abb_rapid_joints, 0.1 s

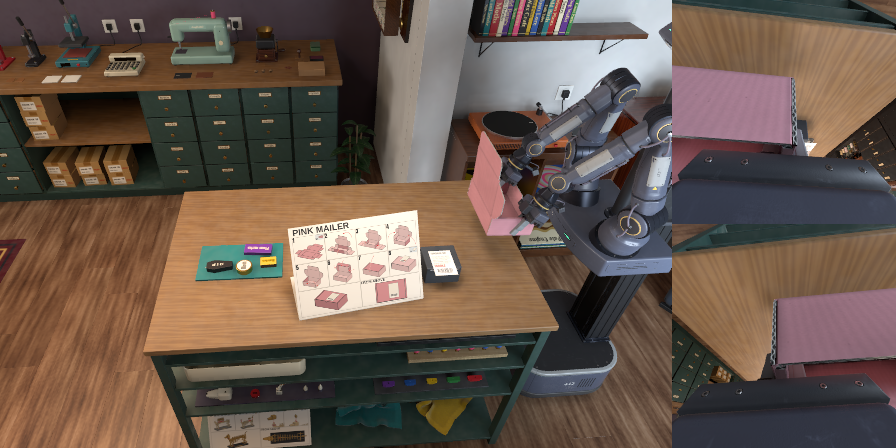R joints -78 40 -67 126 34 15 -13, 437 -108 149, 49 0 -87, 0 100 0, 9. L joints -62 26 -46 127 139 -15 -125, 436 122 149, 50 1 -87, -1 100 0, 9. Torso joints 559. Base. Camera 1149 1303 1249, -6 -75 -66, -100 8 1
T_ROB_R: MoveAbsJ [-77.6,40.3,-67.4,125.8,33.8,15.3,-12.5], vmax, fine, tool0;
T_ROB_R: g_MoveTo 9.3;
T_ROB_L: MoveAbsJ [-61.5,25.9,-46.3,127.3,139.2,-14.8,-125.3], vmax, fine, tool0;
T_ROB_L: g_MoveTo 9.3;
Set_torso [559.4];
Set_base [0.0,0.0,0.0];

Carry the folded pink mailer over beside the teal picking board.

T_ROB_R: MoveAbsJ [-77.8,40.1,-67.3,126.0,33.8,14.7,-12.7], vmax, fine, tool0;
T_ROB_R: g_MoveTo 7.8;
T_ROB_L: MoveAbsJ [-61.2,25.9,-45.9,127.0,139.7,-15.3,-125.3], vmax, fine, tool0;
T_ROB_L: g_MoveTo 8.4;
Set_base [-13.0,55.9,0.1];
